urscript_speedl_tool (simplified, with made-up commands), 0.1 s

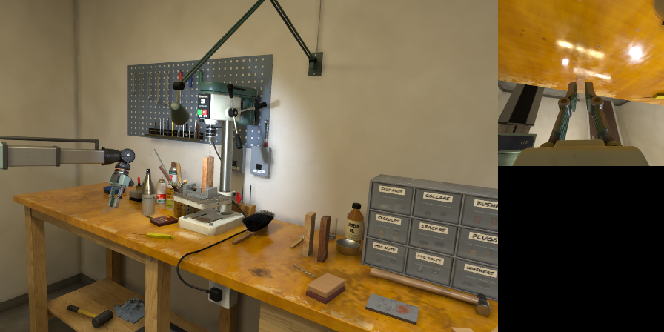R -596 405 1434, -9 91 -41, 98 0 -21, 14. Base. Camera 1372, 1 14 99, 100 -5 0

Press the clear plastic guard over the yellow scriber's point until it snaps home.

speedl(in_tool([-0.115, 0.036, 0.051, -0.50, 0.00, -1.07]), a=5)
rq_move(230)
set_base([0.000, 0.000, 0.00])
